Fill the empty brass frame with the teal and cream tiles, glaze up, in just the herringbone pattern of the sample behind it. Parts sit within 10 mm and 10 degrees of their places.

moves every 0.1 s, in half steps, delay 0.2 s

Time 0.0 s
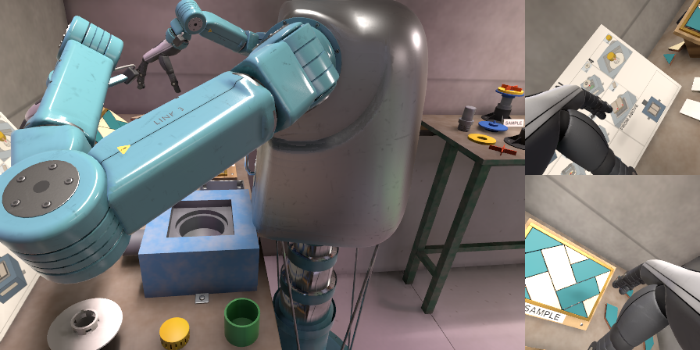C528 R427567506500600500403500522096t515488623i521606624m504606625e504543544 L418571385500600500597500478096t515512623i521394624m504394625e460547312

hold
B501497495
B503489484
B505478468
B508468453
B509461443
B510457436
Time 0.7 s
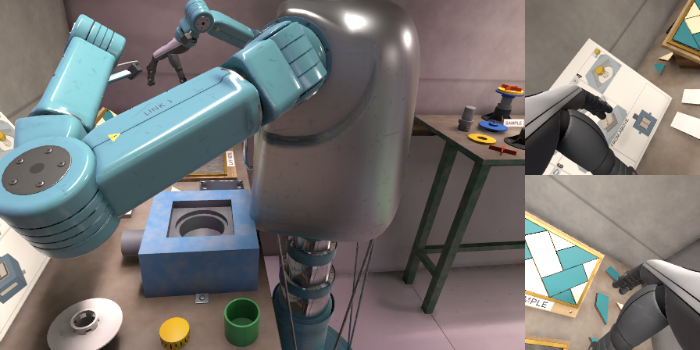C528 R431567515500600501404500527096t515488623i521606624m504606625e511543551 L416571395500600501596500473096t515512623i521394624m504394625e455547321

B510455433
B510455434
B509459440
B507466449
B506474461
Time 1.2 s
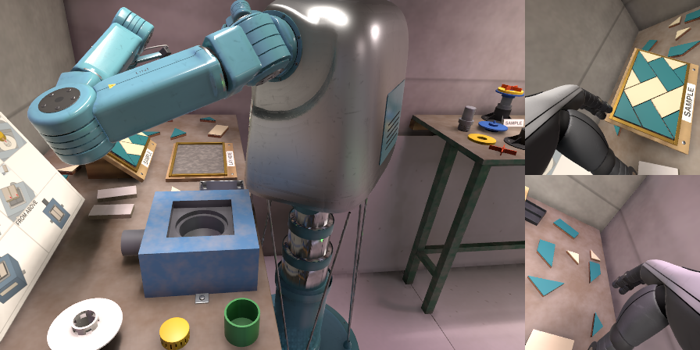C528 R460567564500600500413500550096t515488623i521606624m504606625e546543578 L416571451500600500587500450096t515512623i521394624m504394625e435547369

B504484476
hold
hold
hold
hold
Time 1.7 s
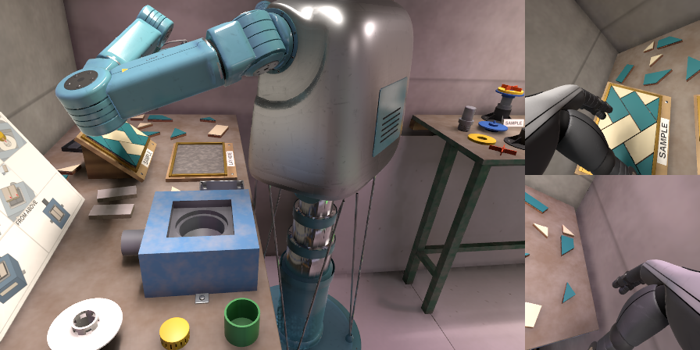C528 R480568586500600500420500560096t515488623i521606624m504606625e566543589 L422571479500600500580500440096t515512623i521394624m504394625e430547395

hold
hold
hold
hold
hold
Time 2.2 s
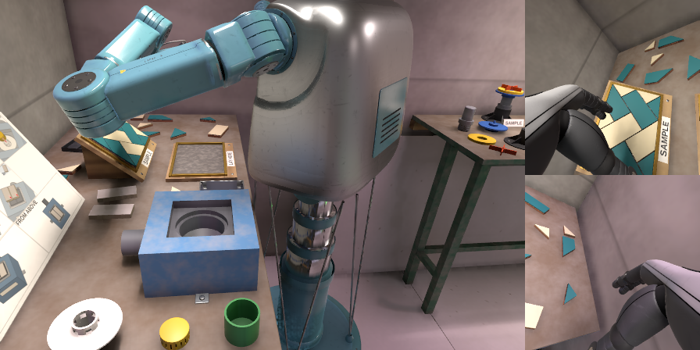C528 R479567585500600500420500560096t515488623i521606624m504606625e566543588 L422571478500600500580500440096t515512623i521394624m504394625e430547394

Ri501500500m501500500
Ri502500500m502500500
Ri502500500
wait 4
R488514503500508500500t500503501i501494501m500497500
R472530507500516500500t500508501i501488501m500491500
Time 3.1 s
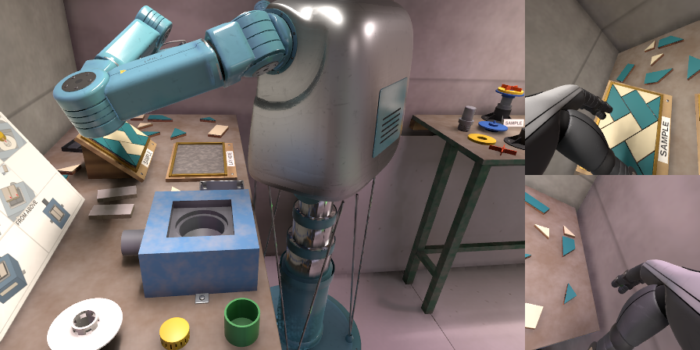C528 R479567585500600500420500560096t515488623i523606624m506606625e566543589 L422571478500600500580500440096t515512623i521394624m504394625e430547395

R454548511500526500500t500511501i500486501m500488500
R441564516500536500500t500512500i500488500m500488500
R435574518500540500500t500511500i500489500m500488500
R435580518502540499500t500512500i500489500m500488500
R438584515503538501500t500514500i500489500m501488500
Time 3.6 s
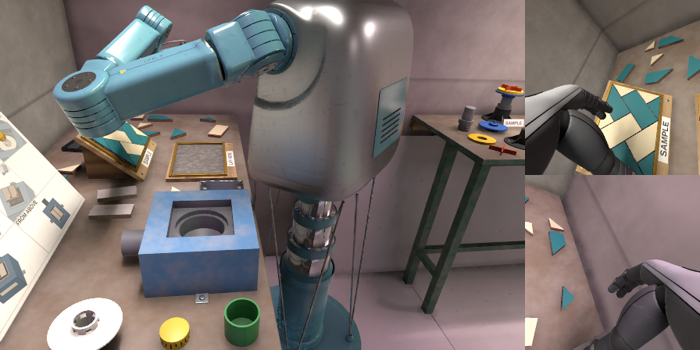C528 R472575587500600500430500571082t515497624i524592626m506596625e556548586 L422571478500600500580500440096t515512623i521394624m504394625e430547395

R440586514501536502500t500512500i500495500m501488500e431516465
R443586515501536502500t500509500i500495500m500495500e429496468
R445580516501534502500t500503500i500497500m500495500e428484466
R457562512501526502500t500502500i500497500e437486466
R471542510501518502500t500503499i500497499m500496499e455490473
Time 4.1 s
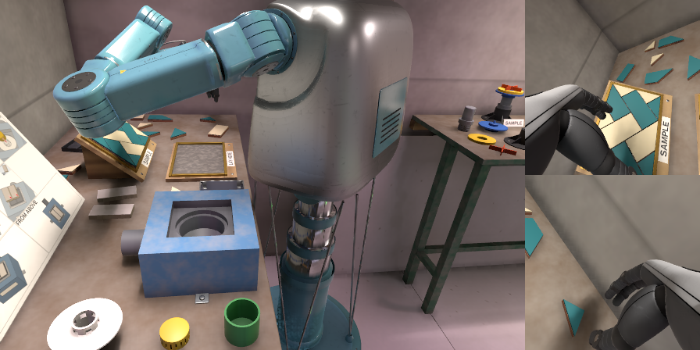C528 R455599592501600499462501592046t515517624i524578626m507577625e537553577 L422571478500600500580500440096t515512623i521394624m504394625e430547395

R485522505t500501500i500499500m500499500e475494486
R495508503
hold
R500500500500502500500
hold
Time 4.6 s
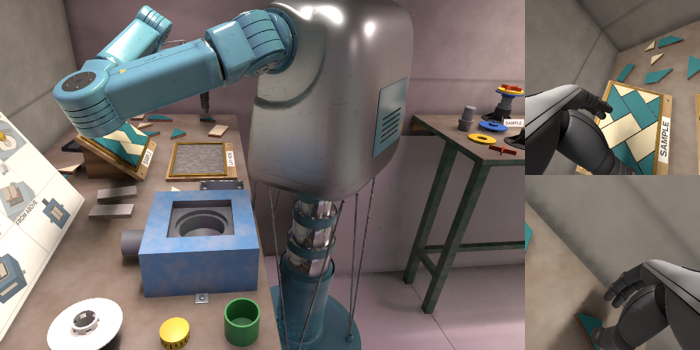C528 R448609594500600500475500597040t515519624i524574625m507574625e527550571 L422571478500600500580500440096t515512623i521394624m504394625e431547394

hold
R502520499
R504540498e498504496
R504550498e497508495
R502544499
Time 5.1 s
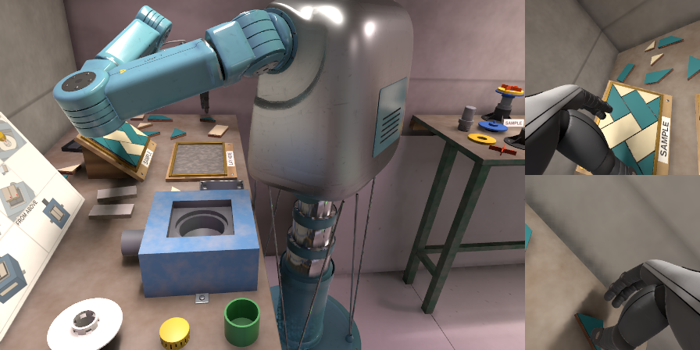C528 R448610594500600500476500597041t515519624i524574626m507575625e527551571 L422571478500600500580500440096t515512623i521394624m504394625e431547394

R502532499
R501518497
R501508497
R501506497500498500500
hold
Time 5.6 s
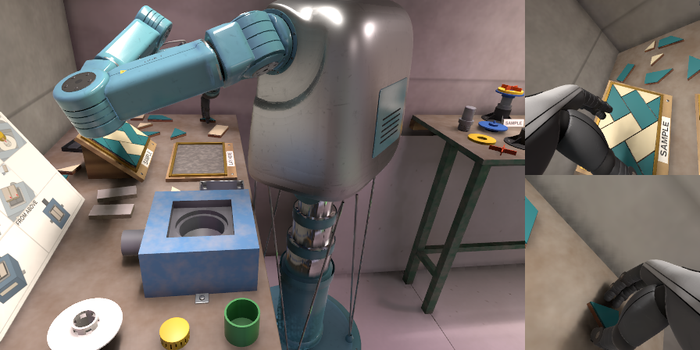C528 R448620593500600500476500597041t515519624i524574626m507575625e526553569 L422571478500600500580500440096t515512623i521394624m504394625e430547395

hold
R500500500t500505500i500494500m500495500
R500496500
Ri500494500m500495500
R500496500t500504500i500494500m500495500
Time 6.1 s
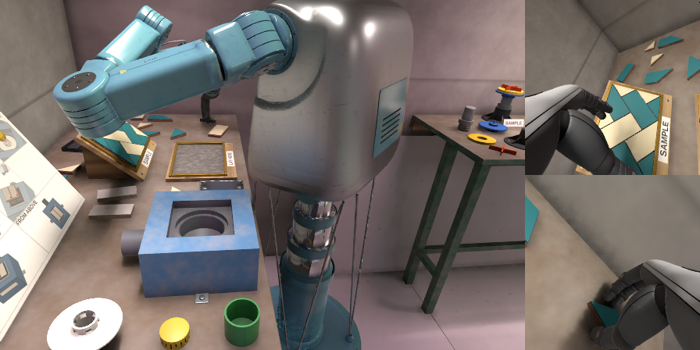C528 R448619593500600500475500597036t515521624i524572626m507572625e526553569 L422571478500600500580500440096t515512623i521394624m504394625e430547395

Rt500504500i500494500m500495500
Rt500504500i500494500m500495500
Rt499500500i500494500m500499500
Ri500494500
Ri500494500
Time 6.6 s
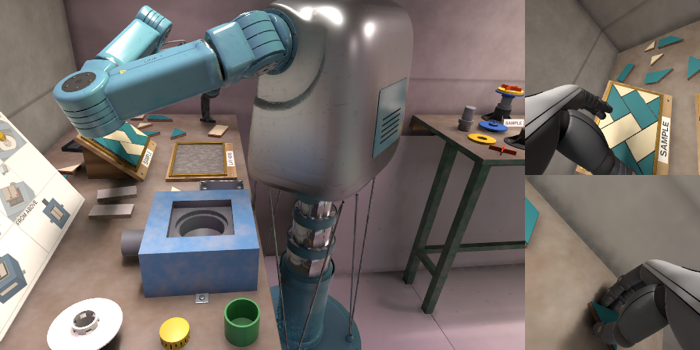C528 R448619593500600500475500597024t516526625i524563626m507566626e526553570 L422571478500600500580500440096t515512623i521394624m504394625e430547395

Ri500493500
Rt501506499i500498499m500497499
Rt501509498i499499498
Rm500497499
Rt501508498i499498499m500497499
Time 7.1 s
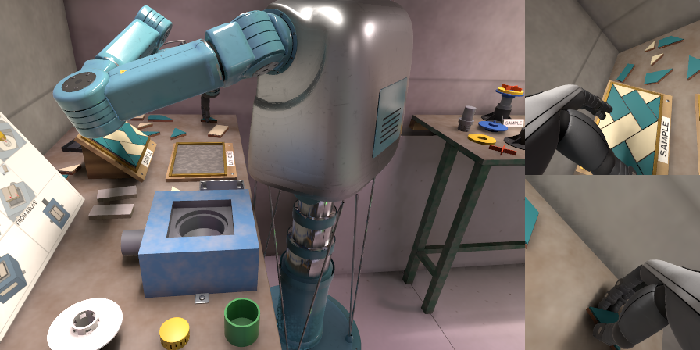C528 R448619593500600500475500597020t515526624i524556626m507565625e526553570 L422571478500600500580500440096t515512623i521394624m504394625e430547395

Rt501508499i499496499m500496499
R500496500t500508498m499495498
R500492500t500509498i499494498m499494498
R500482500t500510498
R500472500
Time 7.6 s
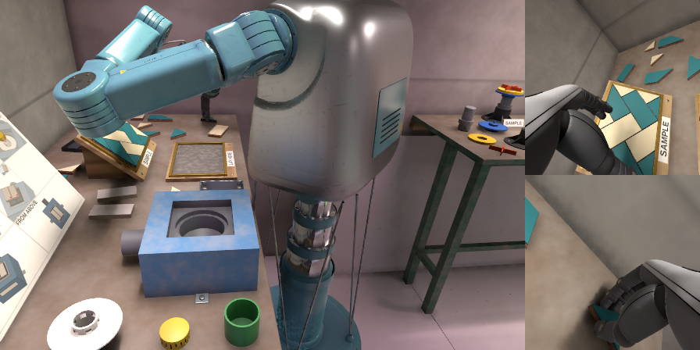C528 R448618593500600500475500597018t515528624i523558625m506565625e526553570 L422571478500600500580500440096t515512623i521394624m504394625e430547395

R502466490500494500500
R507464474500484500500t501511497
R514466451500468500500
R521470429500452500500m500494498
R526478412499442498500t501512497i499494498
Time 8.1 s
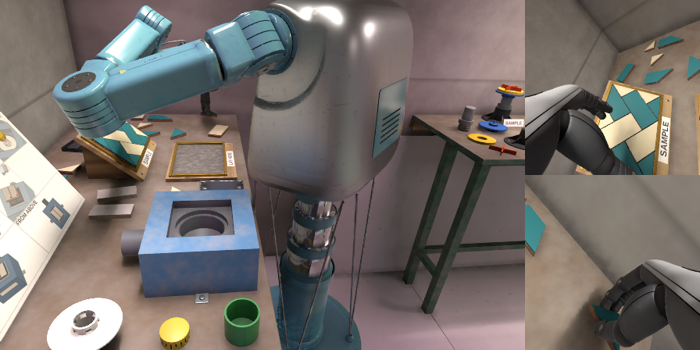C528 R449611590500600500467500594018t515528624i524557625m506565625e529550573 L422571478500600500580500440096t515512623i521394624m504394625e430547395

R527486404499438498500t501513497m500493498
R527494404499436498500
R527498404500436500500
R527500404498436501500
R526502403497436499500
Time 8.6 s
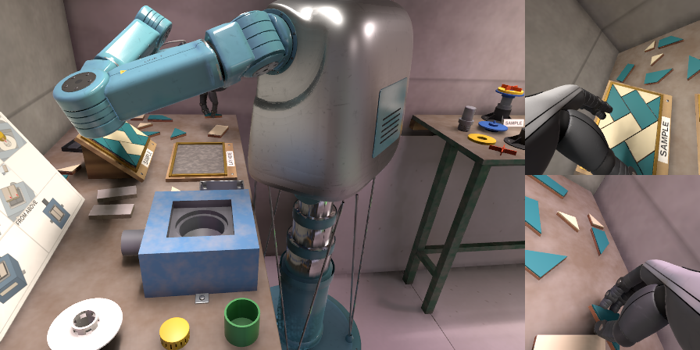C528 R455606569500600501427499568017t515528624i524557625m506564625e540548581 L422571478500600500580500440096t515512623i521394624m504394625e430547395

R527504404499436498500
R527506404499436498500
R527508404497436499500
R527510404498438501500
R526510407498438501500
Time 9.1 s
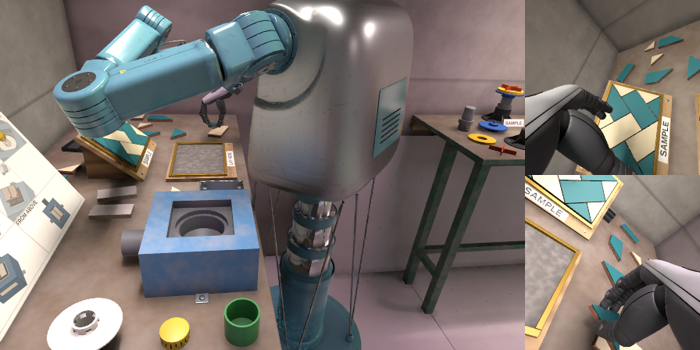C528 R462607543500600501401500516017t515528624i524557625m506564625e544547583 L422571478500600500580500440096t515512623i521394624m504394625e430547395

R524510408500438500500
R522510418499446498500
R517510440499460498500
R510506466500476500500
R504502485
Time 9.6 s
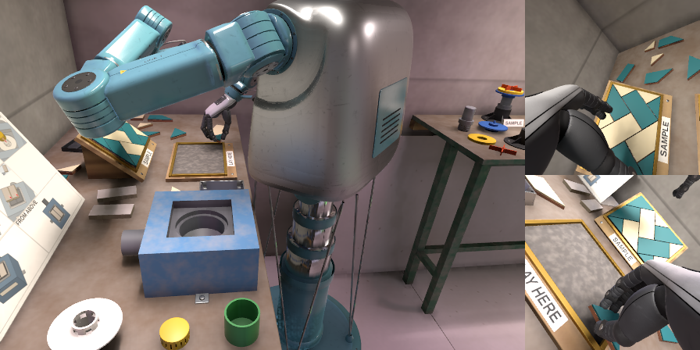C528 R468610519500600501408500462017t515528624i524557625m506564625e539546581 L422571478500600500580500440096t515512623i521394624m504394625e430547395

R503500496497498499500
R500500500
hold
hold
R500504500500494500500
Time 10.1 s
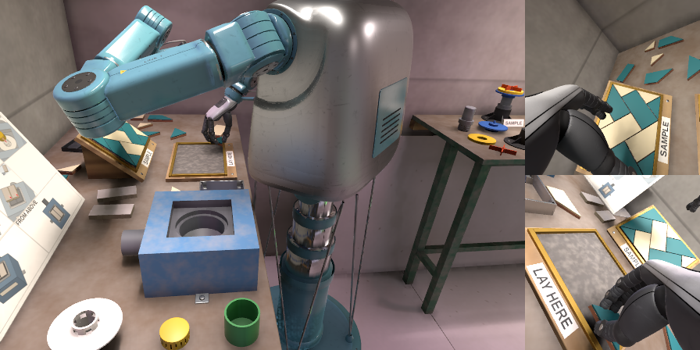C528 R470610514500600500412500452017t515528624i524557625m506564625e537546580 L422571478500600500580500440096t515512623i521394624m504394625e430547395

R500510500500488500500
R500514500
R501514502
R501514502
R500510500t500509498i499496499m500494498
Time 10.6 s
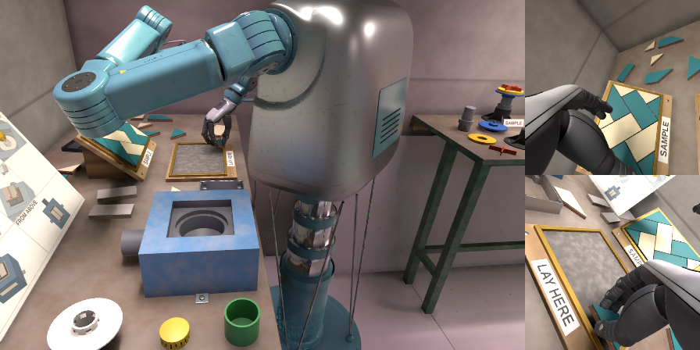C528 R469613514500600500415500447017t515528624i524557625m506564625e537546580 L422571478500600500580500440096t515512623i521394624m504394625e430547395

R500508500t500503499i500499499m500498499
R500504500t500499500i500501500m500501500
Rt500499500i500501500m500502500
Rt500499500i500502500m500502500
Rt500498500i500503500m500503500
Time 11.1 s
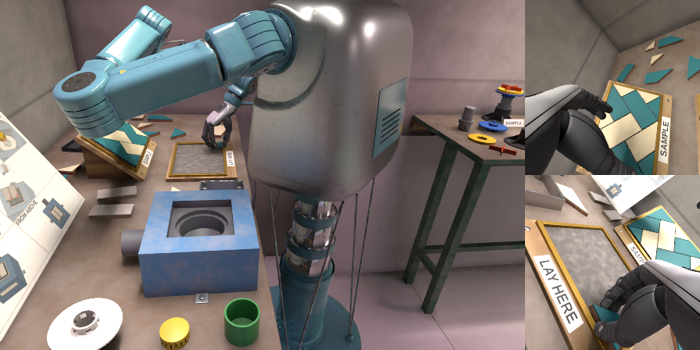C528 R470615514500600500415500447020t515527624i524558625m507565626e537547579 L422571478500600500580500440096t515512623i521394624m504394625e430547395

Rt500495500i500511500m500505500
Rt500497500m500503500
hold
hold
R500492500
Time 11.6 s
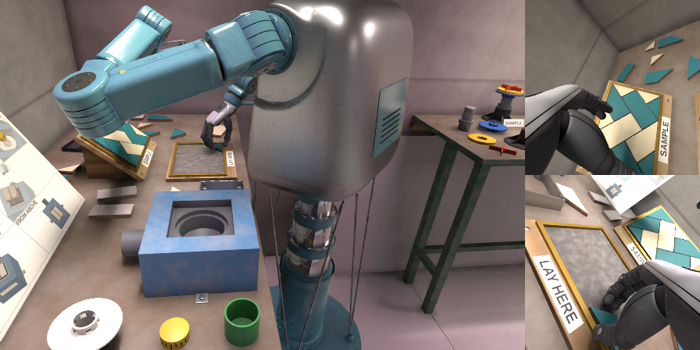C528 R470615514500600500415500447031t515523624i524568625m507570626e537547579 L422571478500600500580500440096t515512623i521394624m504394625e430547395

R500484500
R500478500
R500476500
R500478500503498501500
R500484500
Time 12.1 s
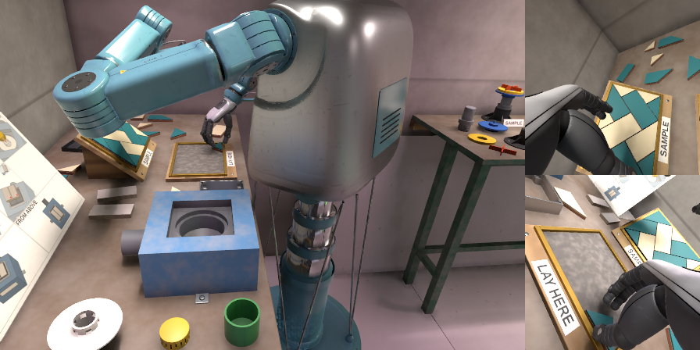C528 R470611514500600500415500447032t515523624i524570625m507570626e537546580 L422571478500600500580500440096t515512623i521394624m504394625e430547395

R500492500
R500496500
hold
hold
hold
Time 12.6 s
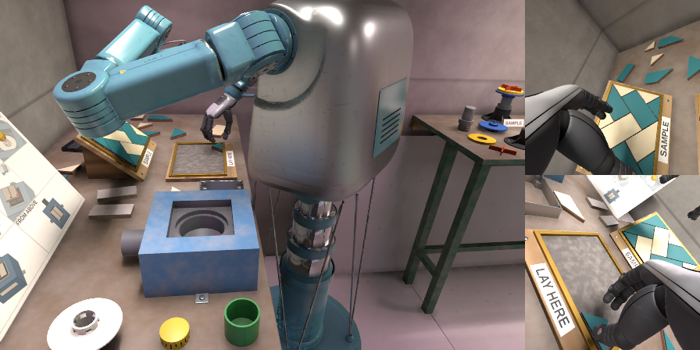C528 R470608514500600501416500446032t515523624i524570625m507570626e536543580 L422571478500600500580500440096t515512623i521394624m504394625e430547395

hold
Li501500500
Li502500500m501500500
Lm502500500
hold
Li501500500
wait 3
R512494514500510500500 L500478500500502500500t500495501i500508501m500506500
R526488534500520500500 L496452502500506500500t500490501i500514501m500511500
R543480557500530500500 L487422509500516500500t500489501i500514501m500512500
R557476575499540498500 L475404517500530500500t500487500i500511500m500512500
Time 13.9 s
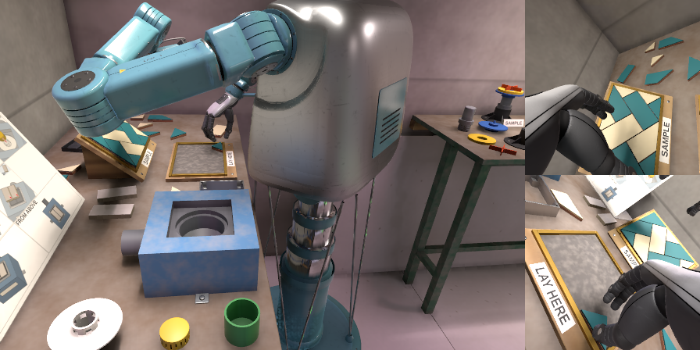C528 R471607516500600501413500451032t515523624i524570625m507570626e538543581 L421568478500600500579500439096t515509624i524400625m506397625e430547395

R563474583497546499500 L454408529500546500500t500488500i500511500m500512500
R565474586500548500500 L436432538500552500500t500488500i500510500m500512500
R565476586500548500500 L416476546500544500500t500498500i500499500m500503500
R566480585499548498500 L403516548500530500500t500491500i500503500m500503500
R567482587501548497500 L395546536501514502500t500499500m501502500
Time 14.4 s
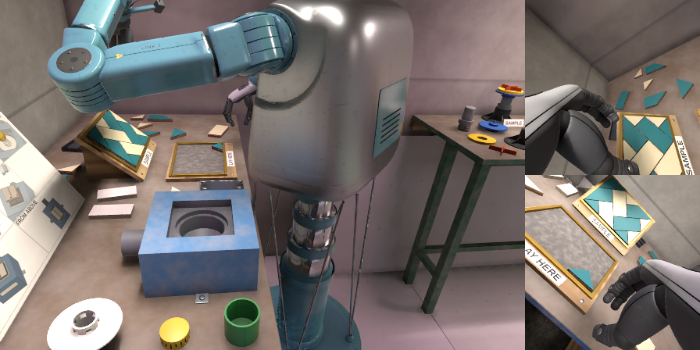C528 R487601536499600500401499487032t515523624i524570625m507570626e561541589 L410547485500600500554500416058t515491624i524419626m506416625e426539402

R567484587502548499500 L395562518t500496500m501505500
R566486588502548499500 L402572490499510503500t500496500m500503500
R566490588500548500500 L410576466499522503500t501484498i500507499m500507498
R565492586500548500500 L423582447501532502500t499500500i500501500m500501500
R564494580499546498500 L437586435501536502500t500502500m500501500
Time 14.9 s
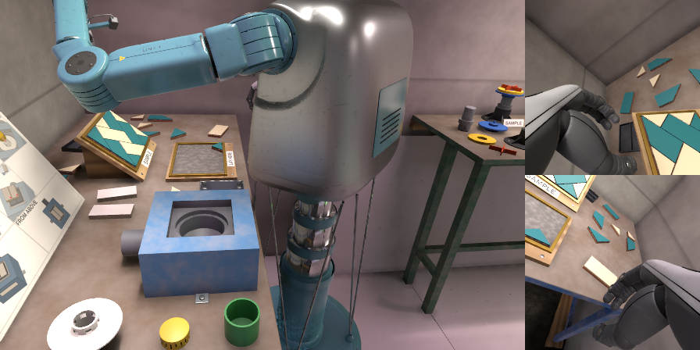C528 R505596560500600500405500531032t515523624i524570625m507570626e589535588 L384561490501600500541499409050t515485624i524420626m507420625e425541411

R550494565501536497500 L454596438499532503500
R534498546502526499500 L465606446499528503500t500502500
R519500524 L473614460498522501500t500501500
R506500508500504500500 L481614469500516500500
L490598480498510501500
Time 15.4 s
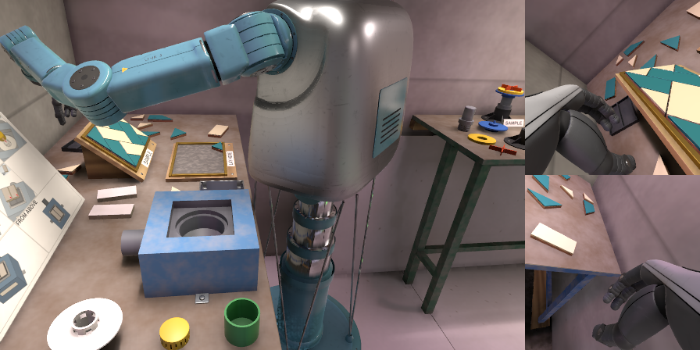C528 R518595576500600500420500561032t515523624i524570625m507570626e606529582 L370586475500600500514500401048t515484624i524421626m506422625e427547410

L495576489499506503500
L497552495
L497534499
L498516501
L500506500
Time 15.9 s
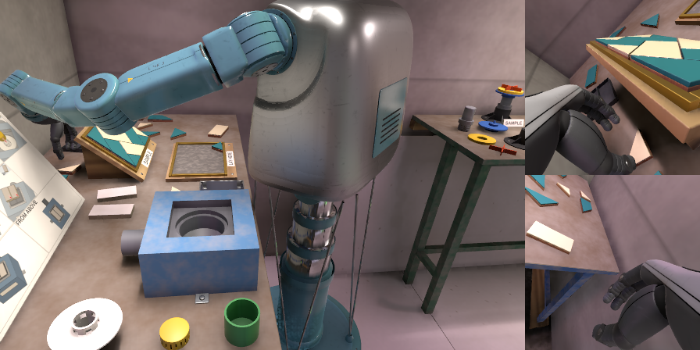C528 R518595577500600500421500561032t515523624i524570625m507570626e607528582 L368607471500600500507500400048t515484624i524421626m506422625e429554414

hold
hold
hold
L500518500
L501538502
L501546502
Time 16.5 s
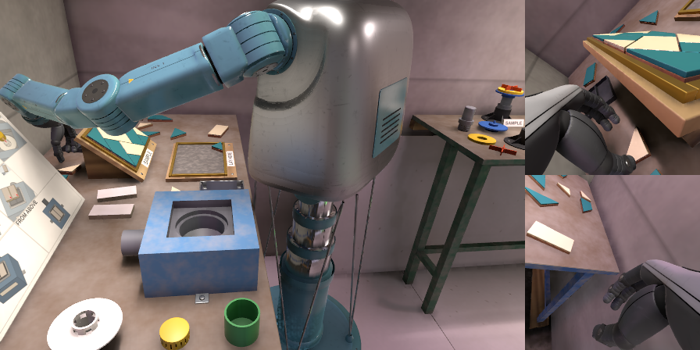C528 R518595577500600500421500561032t515523624i524570625m507570626e606528582 L368608471500600500507500400048t515484624i524421626m506422625e429554415

L498542501t500497500i500503500m500502500
L500530500t500495500i500506500m500505500
L500518500
Lt500496500i500506500m500505500
Lt500496500i500506500m500504500
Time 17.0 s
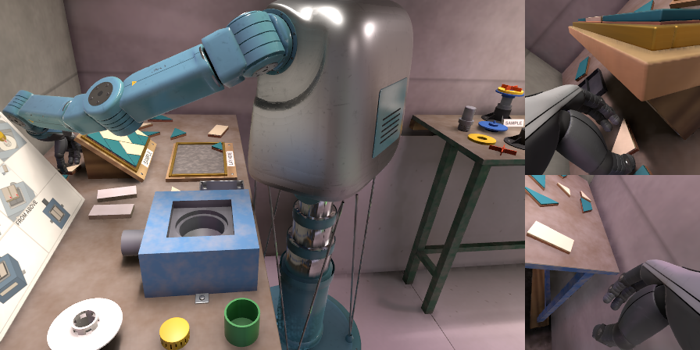C528 R518595577500600500421500561032t515523624i524570625m507570626e606528582 L368618471500600500507500400043t515482624i524424626m506424625e430557420

Li500506500m500504500
Lt500496500i500506500m500504500
Lt500496500i500506499m500504500
Lt500501500i500501499m500504500
Lm500504501
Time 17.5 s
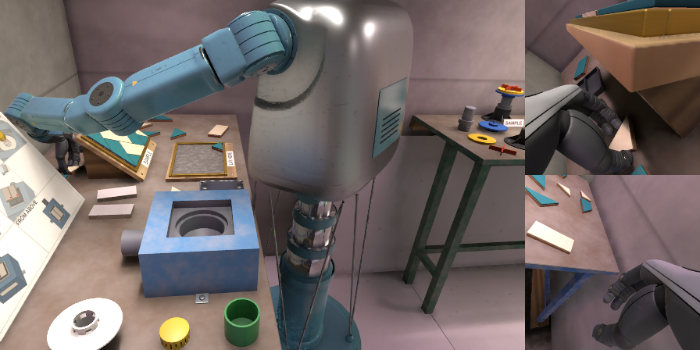C528 R518595577500600500421500561032t515523624i524570625m507570626e606528582 L368619471500600500507500400031t515478624i524432626m506431625e430557420

Li500499500m500504500
Lm500505500
Li500499501m500506500
Li500499500m500505500
Lm500505500
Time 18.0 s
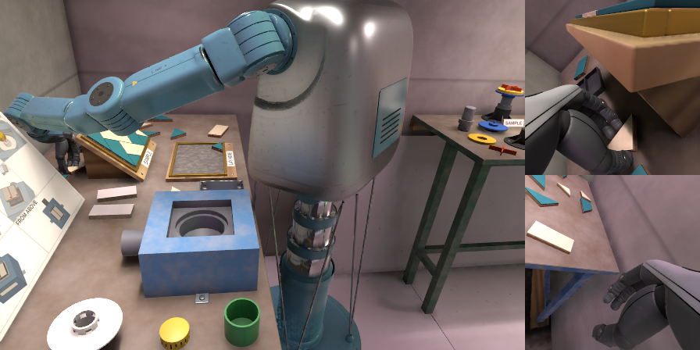C528 R518595577500600500421500561032t515523624i524570625m507570626e606528582 L368619471500600500507500400028t515479624i524433625m506437625e430557420

Lm500506500
L500498500
L500492500m500506500
L500482500t500495500i500501500m500501499
L500472500t500490499i500504500m500503498
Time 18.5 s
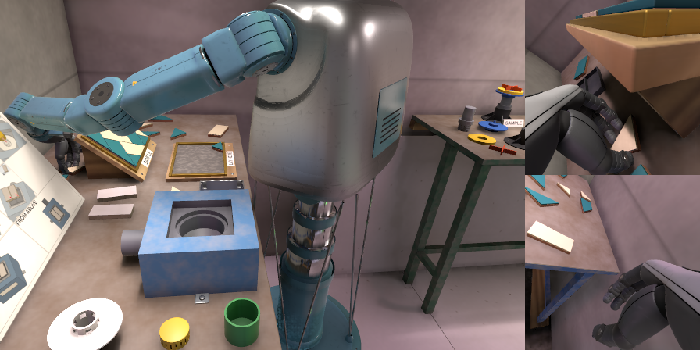C528 R518595577500600500421500561032t515523624i524570625m507570626e606528582 L368619471500600500507500400026t515479625i524432625m506445626e430557420

L500462500i500504499
L500450500t500498500i500501500m500502500e491482478
L500436500t500496500i500504500m500501501
L500424500i500503501
L500410500t500495500i500504500
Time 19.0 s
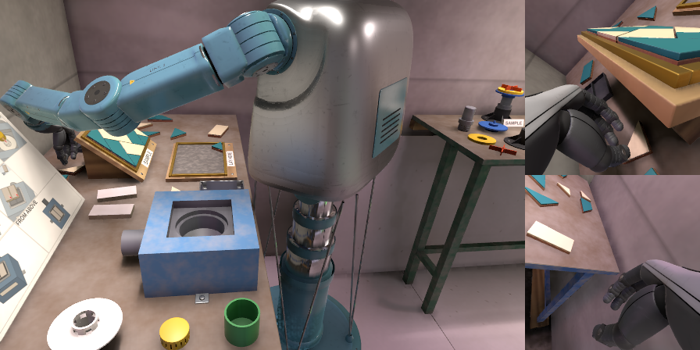C528 R518595577500600500421500561032t515523624i524570625m507570626e606528582 L368610472500600500507500400013t515471624i524436625m506449624e429555416

L500396500t500496500i500505500
L511394508500504500500t500496500i500506500
L531404523499508498500t500496500i500505500
L558432541499514498500t500496500i500506500
L580468559502520499500t500496500i500506500
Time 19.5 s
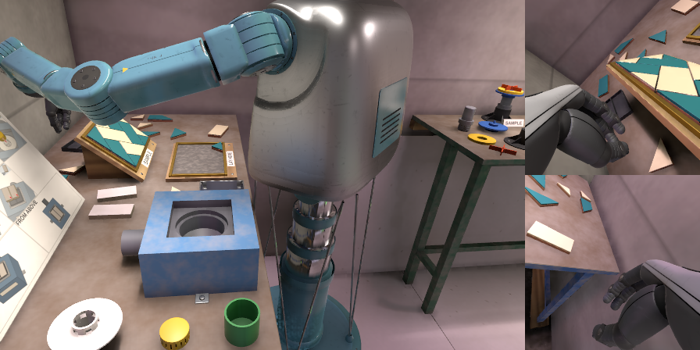C528 R518595577500600500421500561032t515523624i524570625m507570626e606528582 L368589472499600500507500400006t515466624i524441625m506449625e426547411

L593494568502520499500t500496500e505516497
L598504572499520498500t500496500
L598510572499518498500t500496500
L597516575502514499500t500497499i499502499m500502499
L593520572502510499500t500492497i498505498m499504498
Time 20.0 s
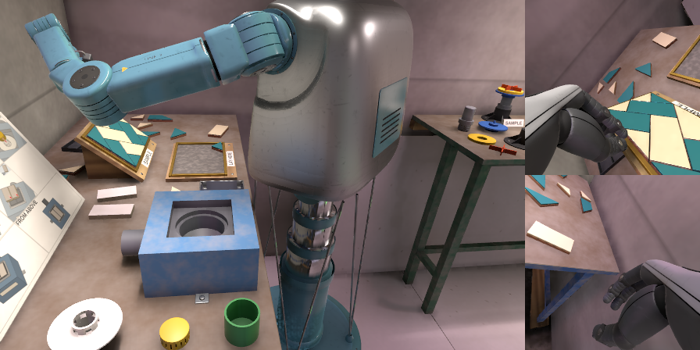C528 R518595577500600500421500561032t515523624i524570625m507570626e606528582 L389577487500600500490499400000t516460624i524449626m507449625e427548410

L595528571502508499500t500497499i499502499m500502499
L593536568
L591548562
L590558556
L587566551500498500500
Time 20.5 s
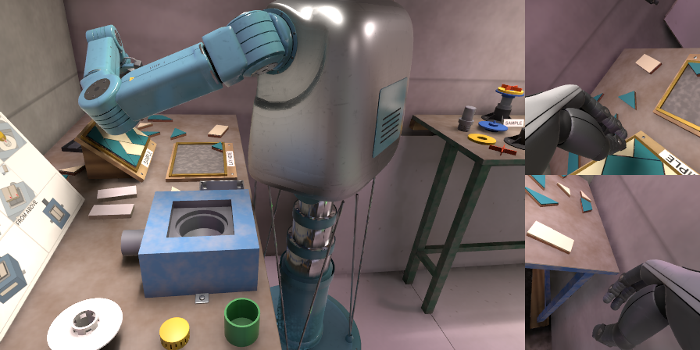C528 R518595577500600500421500561032t515523624i524570625m507570626e606528582 L415584506500600500481500402000t515459624i523450625m507450625e429556418

L584572544
L581576538500496500500
L563572529
L537560515502498499500
L513542505
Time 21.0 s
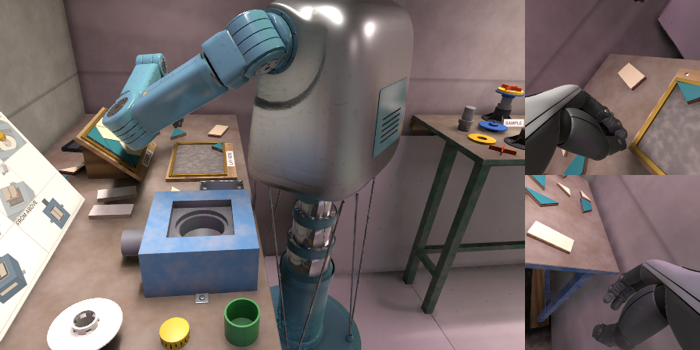C528 R518595577500600500421500561032t515523624i524570625m507570626e606528582 L438601518500600500483500401000t515459624i523450625m507450625e436567425

L503520501
hold
hold
hold
hold
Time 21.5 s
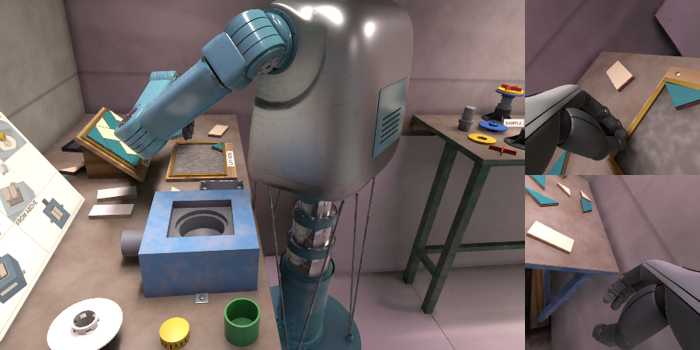C528 R518595577500600500421500561032t515523624i524570625m507570626e606528582 L443611520500600500484500401000t515459624i523450625m507450625e440572426

hold
L497500499
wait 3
L495496509500486500500t500500499i500499500m500498500
L488492521500468500500t500512501i502488502m501487501
L481488538500448500500t500525501i502474501m501477502
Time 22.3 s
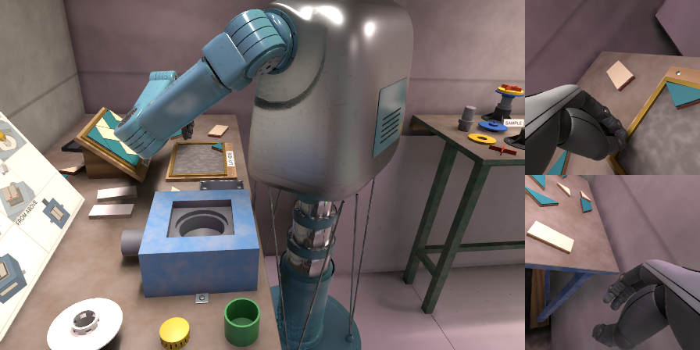C528 R518595577500600500421500561032t515523624i524570625m507570626e606528582 L442611520500600500484500401000t515459624i523450625m507450625e440572426

L475486548498434501500t500528500i500473500m499477500e514506551
L472486556498424501500i499481499m499482499
L470488557500420500500i499490499m499488499
L470492557500420500500
L470498557501420502500t500501500
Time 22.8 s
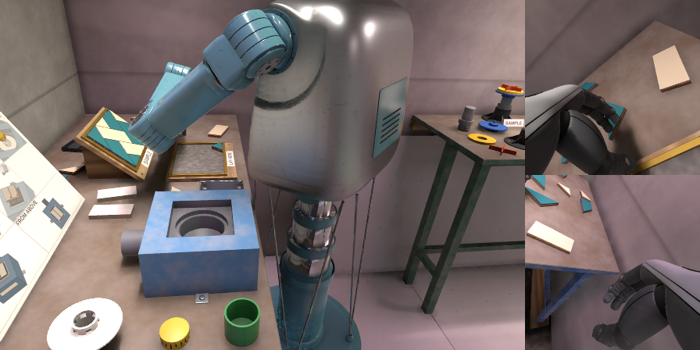C528 R518595577500600500421500561032t515523624i524570625m507570626e606528582 L436607532501600499539499408050t515487624i524421626m507423625e443573436

L470502557501422502500
L473506553499426503500e538464595
L479506544499440503500e523454578
L485504529501458502500e514458556
L492504515501478502500e508476530
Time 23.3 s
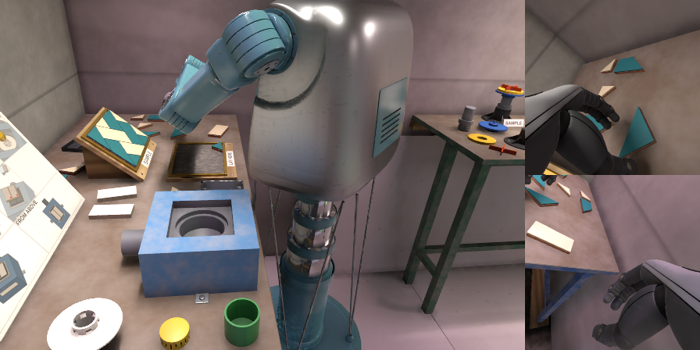C528 R518595577500600500421500561032t515523624i524570625m507570626e606528582 L429608546501600500589499455056t515489624i524418626m506418625e454570460

hold
hold
hold
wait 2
L502500499
hold
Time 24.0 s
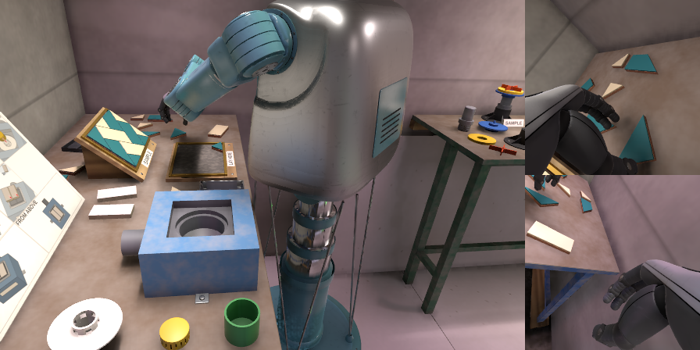C528 R518595577500600500421500561032t515523624i524570625m507570626e606528582 L428608549500600500595500467056t515489624i524418626m506418625e456564468

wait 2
L500520500e498498501
L501540502e498496501
L499546503e498496501
L498540501t500496500i500503500m500503500e499496503
L500530500t500494500i500505500m500505500e498496501
